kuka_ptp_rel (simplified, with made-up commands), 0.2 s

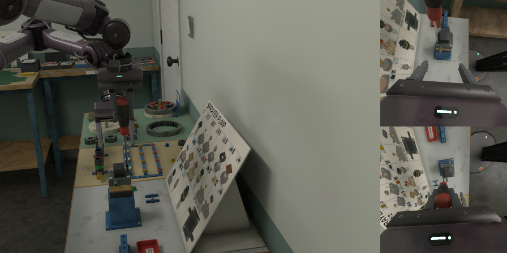R joints 138 -10 -124 77 -59 55 87, 483 79 298, -1 0 -100, -100 0 1, 29. L joints 117 65 -119 115 -51 29 61, 453 159 187, 3 -57 -82, -100 -6 1, 78. Torso joints 727. Base. Camera 539 -1042 646, 10 94 -33, 99 -11 -3

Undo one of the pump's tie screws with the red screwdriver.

R: PTP_REL {A1 2.75, A2 -0.64, A3 -3.39, A4 2.04, A5 7.37, A6 1.83, A7 -19.96}
R: GRIP(0.1)
L: PTP_REL {A1 -0.03, A2 -0.07, A3 0.01, A4 -0.04, A5 0.02, A6 0.00, A7 0.03}
